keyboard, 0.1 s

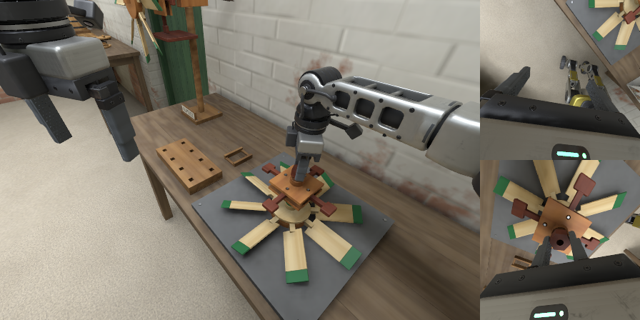R 146 354 393, 0 100 0, -15 0 -99, 34. L -197 161 237, 0 100 0, 94 0 -34, 110. Base. Camera 538, 0 63 77, 100 0 0

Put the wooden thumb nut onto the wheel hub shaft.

R> e9 x9
